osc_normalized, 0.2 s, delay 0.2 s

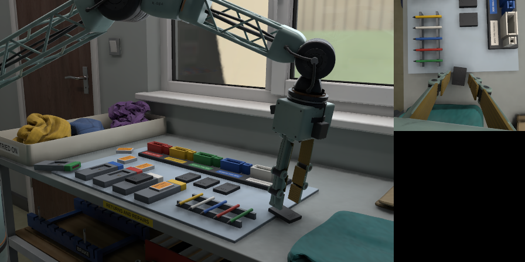R 473 -880 59, 0 16 -99, 99 -16 -3, 60. Base. Camera -403 -1354 439, 73 64 -22, 66 -75 0

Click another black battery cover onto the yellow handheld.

[-0.002, -0.008, -0.091, 0.000, 0.000, 0.000, 0.32, 0.000, 0.000, 0.000]
